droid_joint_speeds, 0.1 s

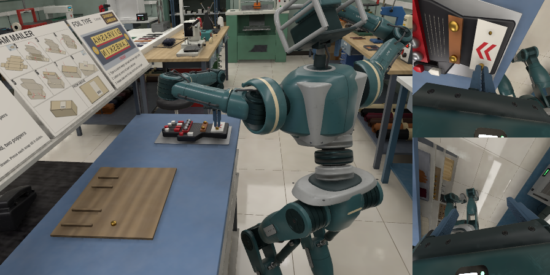R joints 149 66 -108 111 -53 115 -130, 312 -310 321, 0 0 -100, 0 -100 0, 110. L joints 102 44 -104 109 99 -86 30, 420 181 70, -6 5 -100, -56 -83 -1, 4. Torso joints 315. Base. Camera -787 800 646, 82 -38 -43, -44 -90 -5

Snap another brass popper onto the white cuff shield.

[-0.01, 0.01, 0.00, -0.01, -0.01, 0.00, -0.01, 0.00, -0.10, 0.04, -0.04, 0.06, -0.16, 0.13, 0.04, 0.94, 0.001, 0.000, 0.000, 0.00]
